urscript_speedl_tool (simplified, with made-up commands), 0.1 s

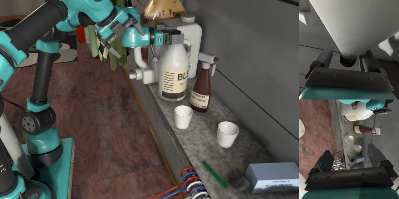R -69 262 677, 49 81 32, 74 -58 33, 94. L 115 311 883, 98 2 20, -20 0 98, 84. Camera 609, 0 59 81, 100 -1 0

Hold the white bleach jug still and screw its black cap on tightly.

right: speedl(in_tool([0.000, 0.000, 0.000, 0.00, 0.00, 0.00]), a=5)
right: rq_move(0)
left: speedl(in_tool([-0.028, 0.002, 0.001, 0.00, 0.00, 0.00]), a=5)
left: rq_move(39)
